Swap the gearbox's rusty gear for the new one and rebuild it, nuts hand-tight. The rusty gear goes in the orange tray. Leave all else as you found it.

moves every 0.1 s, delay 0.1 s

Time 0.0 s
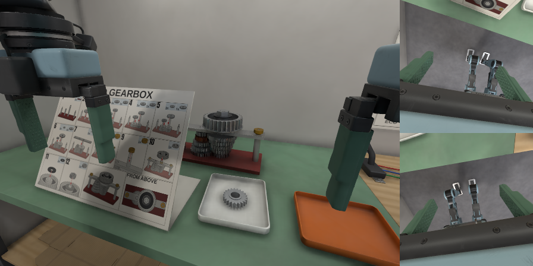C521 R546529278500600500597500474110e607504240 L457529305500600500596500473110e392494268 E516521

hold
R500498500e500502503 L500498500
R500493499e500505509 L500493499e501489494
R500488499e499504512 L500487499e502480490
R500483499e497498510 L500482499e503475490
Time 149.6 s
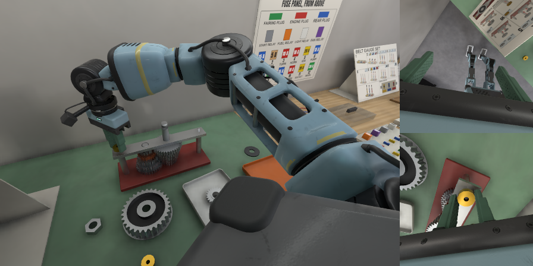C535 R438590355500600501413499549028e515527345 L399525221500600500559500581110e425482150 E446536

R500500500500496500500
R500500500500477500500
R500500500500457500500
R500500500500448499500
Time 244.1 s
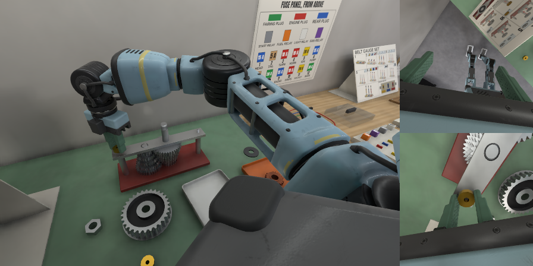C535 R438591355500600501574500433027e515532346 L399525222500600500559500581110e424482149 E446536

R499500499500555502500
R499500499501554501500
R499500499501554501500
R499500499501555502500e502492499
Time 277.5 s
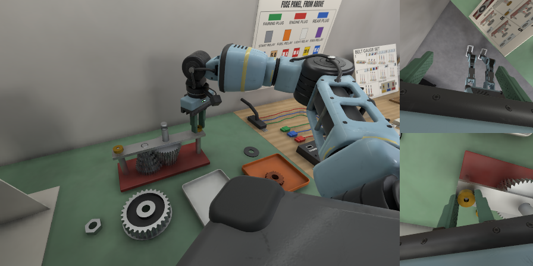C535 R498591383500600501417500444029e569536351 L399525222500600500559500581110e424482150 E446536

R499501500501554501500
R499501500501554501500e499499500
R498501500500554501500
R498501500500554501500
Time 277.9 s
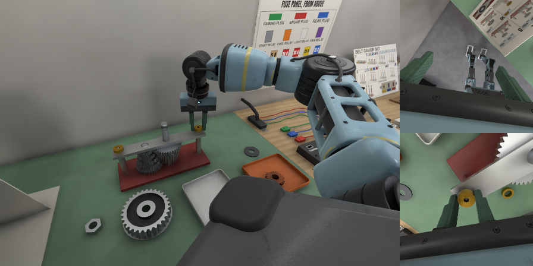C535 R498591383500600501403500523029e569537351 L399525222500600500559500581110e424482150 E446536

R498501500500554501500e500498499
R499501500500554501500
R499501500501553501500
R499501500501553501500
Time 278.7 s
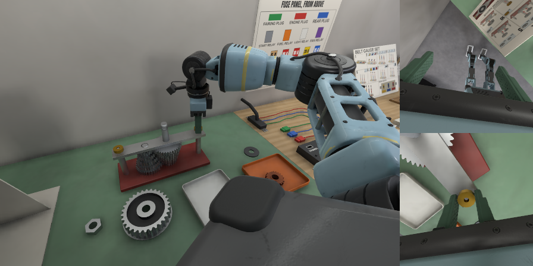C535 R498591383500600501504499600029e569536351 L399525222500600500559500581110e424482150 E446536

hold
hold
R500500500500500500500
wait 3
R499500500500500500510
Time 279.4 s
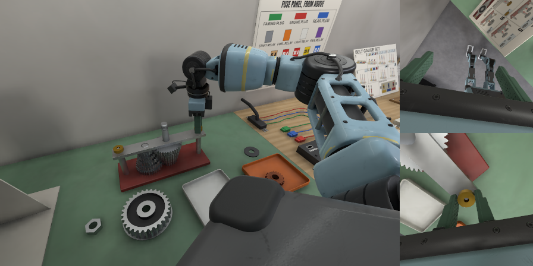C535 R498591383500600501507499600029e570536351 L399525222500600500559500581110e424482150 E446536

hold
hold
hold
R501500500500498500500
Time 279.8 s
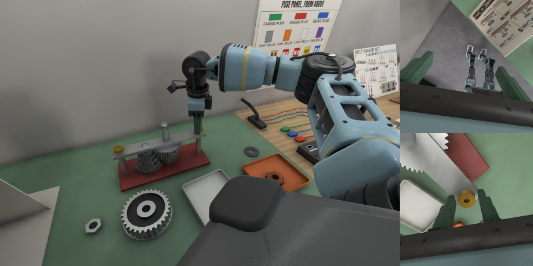C535 R498591383500600501507499600039e569536351 L399525222500600500559500581110e425482150 E446536

R500501500500480500500
R499501500500459500500
R500501500500448500500
R500500500500446500500
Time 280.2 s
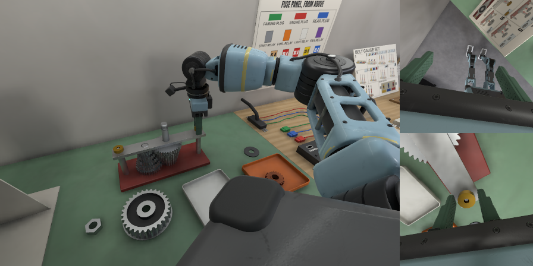C535 R498591383500600501457499590039e570537351 L399525222500600500559500581110e425482150 E446536

R500500500500445499500e500499499
R500500500501445499500
R500500500500445500500
R500500500500445500500e499500500
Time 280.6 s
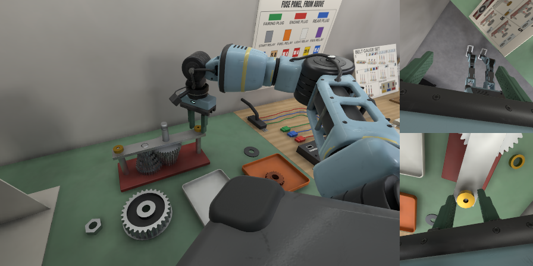C535 R498591382500600501408499538039e570537351 L399525222500600500559500581110e425482150 E446536

R500500500500446499500
R500500500500446499500
R500500500500445500500
R500500500500445500500e501499499
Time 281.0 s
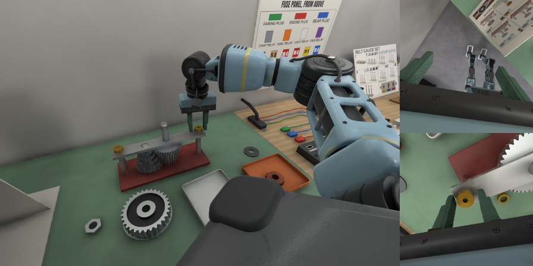C535 R498591382500600501414500448039e570537351 L399525222500600500559500581110e425482150 E446536

R500500500500446499500
R500500500500446499500
R500501500500445499500
R500500500500445500500e501499500 Le500501500
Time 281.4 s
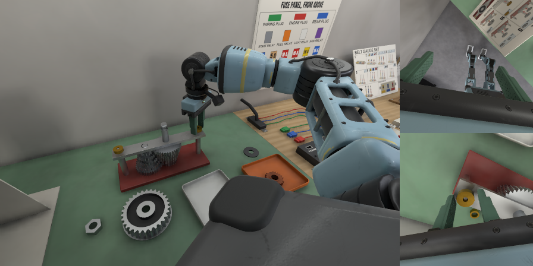C535 R498592383500600501470501405039e569538351 L399526222500600500559500581110e424483150 E446536

R500500500499445500500
R500499500500445499500
R500500500500446499500
R500500500500446499500
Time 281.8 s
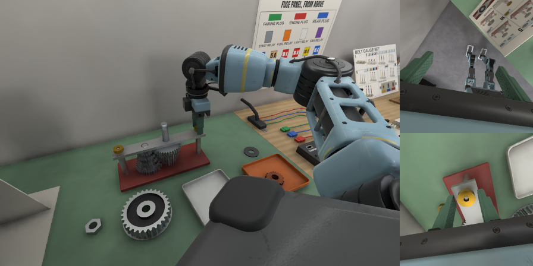C535 R498592383500600502551501414039e569538351 L399526222500600500559500581110e424482150 E446536

R500500500500445500500e500499501
R500500500499445500500
R500500500500445499500
R500501500500445499500
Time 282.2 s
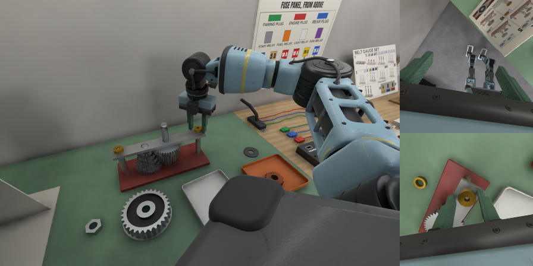C535 R498592383500600501600500490039e569539351 L398526222500600500559500581110e424483150 E446536

R500500500500446499500e500498500 Le500501500
R501500500500447499500
R500499500500464500500
R500500500500486500500
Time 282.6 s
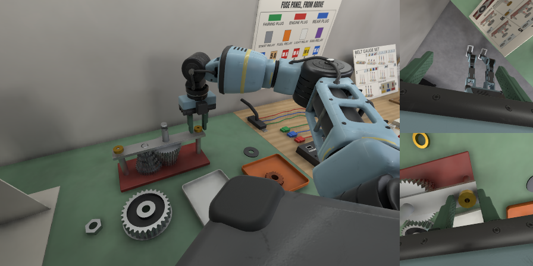C535 R498592383500600501582500558039e570538351 L399526222500600500559500581110e424483150 E446536

hold
R500500500500500500461
hold
hold
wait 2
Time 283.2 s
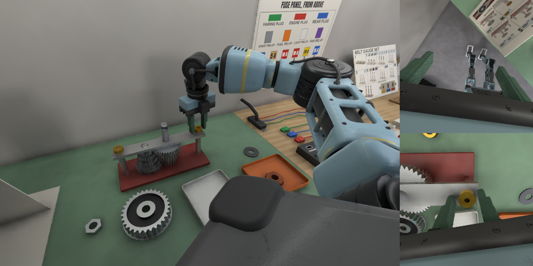C535 R498592383500600501580499559032e570538351 L399526222500600500559500581110e424483150 E446536

hold
hold
hold
R499500499500501500500
R499500499500518500500
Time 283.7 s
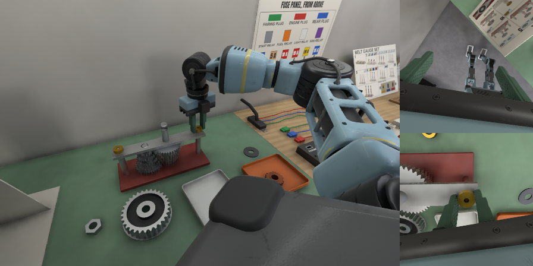C535 R498592383500600501581499559029e570538351 L399526222500600500559500581110e424483150 E446536

R499500499500541501500
R499500499500552501500
R499500499500555501500e499497500 Le500501500
R499500499500555501500
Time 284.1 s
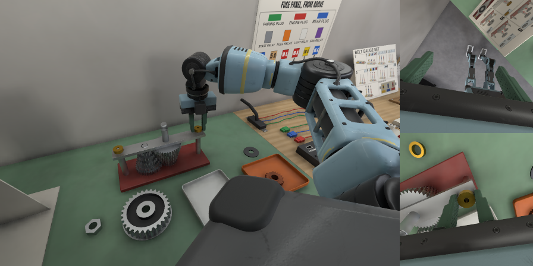C535 R498592383500600501600500493029e569538351 L399526222500600500559500581110e424483150 E446536

R499500499500555501500
R498500499500555502500
R498500499500555502500e501499500
R498500500501556502500
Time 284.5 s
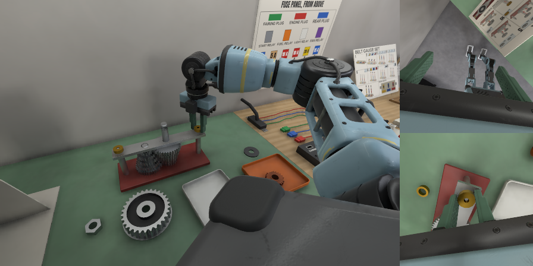C536 R498592383501600501562500422029e569538351 L399526222500600500559500581110e424483150 E446536

R498500500501556501500
R498500500501555501500e501498500 Le500502500
R498500500501555502500
R498500500501556502500
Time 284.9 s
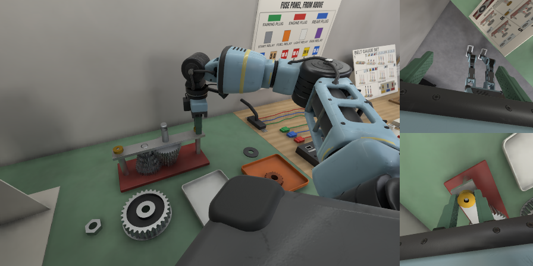C535 R498592383501600500494500400029e569537351 L399526222500600500559500581110e424483150 E446536

R498500500501555501500
R498500500501555501500e500498499
R498500500501556501500
R498500500501556501500
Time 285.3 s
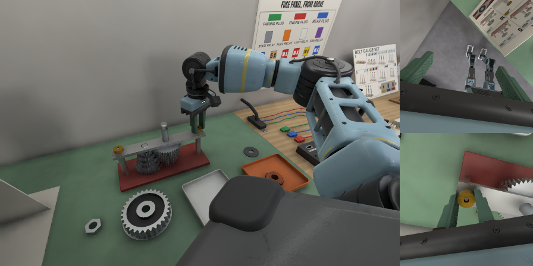C535 R498593383500600500422500437029e569538351 L398526222500600500559500581110e424482150 E446536

R498500501501555500500
R498500501501555500500e499497500 Le500501500
R498500501501556501500
R499500500501555501500
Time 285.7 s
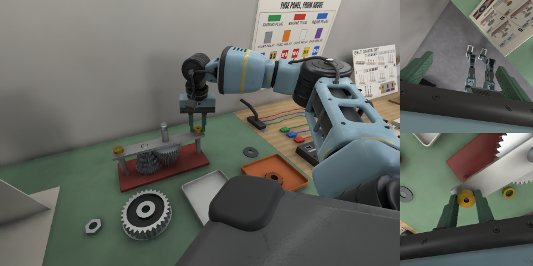C535 R498592383500600501401500516029e569537351 L398526222500600500559500581110e424483150 E446536

R499500500500555501500
R499500500500555501500e500497500 Le500501500
R499500500501555501500
R499500500501555501500
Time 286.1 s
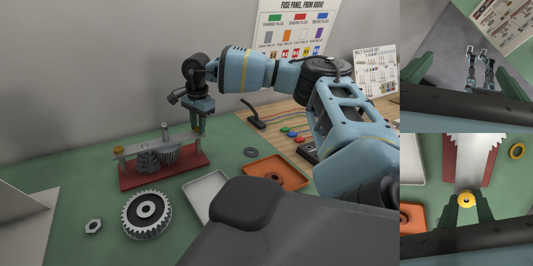C535 R498592383501600501454500589029e569536351 L399526222500600500559500581110e424482150 E446536

R499500500501554501500
R499500500501536501500
R499500500501514501500
hold
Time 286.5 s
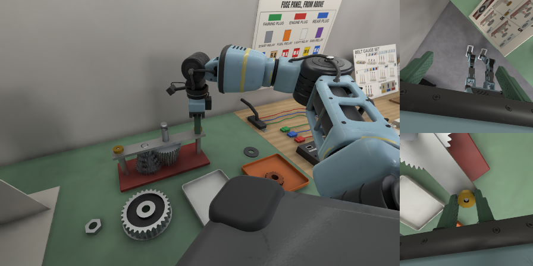C535 R498592383501600501506499600029e569537351 L399526222500600500559500581110e424482150 E446536

hold
R499500500501499501510
hold
hold
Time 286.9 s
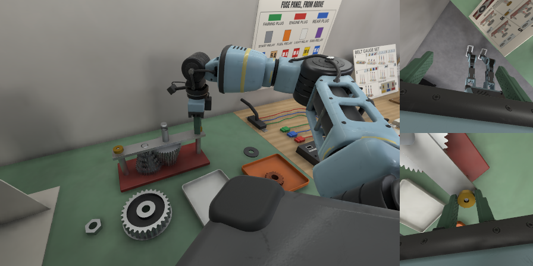C535 R498592383500600501506499600039e569537351 L399526222500600500559500581110e424482150 E446536

R500500500500500500500
R500500500500499500500
R500500500500481500500e499497499
R501500500500459500500
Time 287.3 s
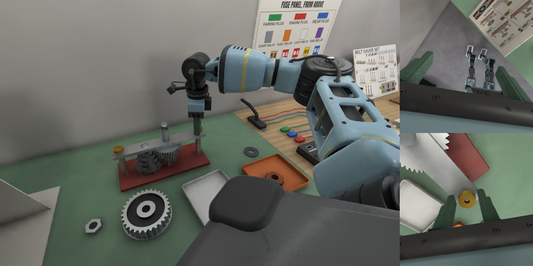C535 R498592383500600501494499600039e569537351 L399526222500600500559500581110e424482150 E446536

R500500500500448499500
R500501500500446499500
R500500501500446499500
R501500501500445500500e500499499
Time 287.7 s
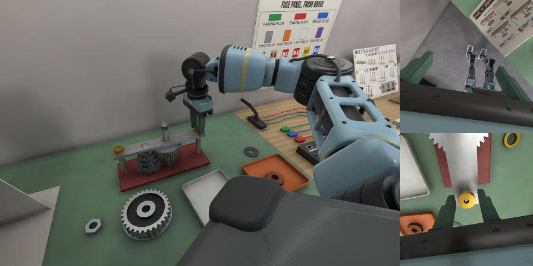C535 R498592383500600501431499573039e569537351 L399526222500600500559500581110e424482150 E446536

R500500500500445500500
R500500500500445499500
R500500500500446499500
R500500500500446500500e500499500 Le500501500
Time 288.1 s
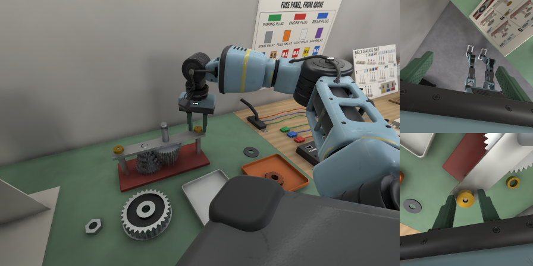C535 R498592383500600501400500498039e569538351 L399526222500600500559500581110e424483150 E446536

R500500500500445500500
R500500500500445499500
R500500500500446499500
R500500500500445500500
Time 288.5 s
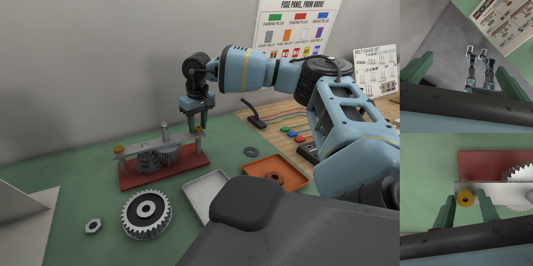C535 R498592383500600501442501418039e569538351 L399526222500600500559500581110e424482150 E446536

R500500500500445500500e501499501
R500500500500446499500
R500500500500446499500
R500501500500445499500
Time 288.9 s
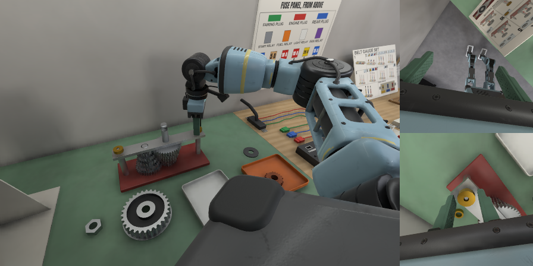C535 R498593383500600501521501402039e569539351 L398526222500600500559500581110e424483150 E446536

R500500500500445500500e500498500 Le500501500
R500500500499446499500
R500499500500445499500
R500500500500445500500
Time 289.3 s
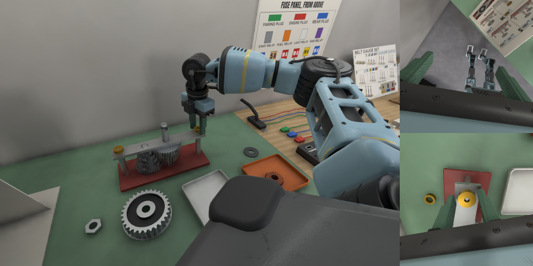C535 R498592383500600501581501442039e569538351 L398526222500600500559500581110e424483150 E446536

R500500500500446500500
R500500500500446499500
R500500500500445499500e499498500 Le500501500
R500500500500447499500
